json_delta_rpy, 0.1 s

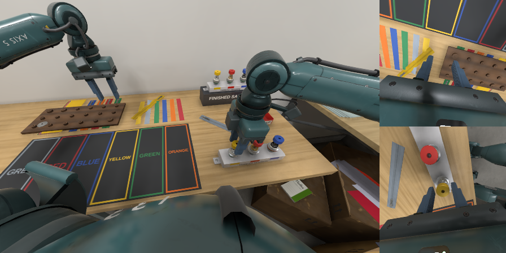R 363 -53 83, 0 -1 -100, -95 -31 1, 37. L 417 404 142, 1 -1 -100, -42 91 -1, 43. Base. Head 15 45. Camera 108 21 384, 68 18 -71, 26 -97 0

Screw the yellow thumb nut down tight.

{}
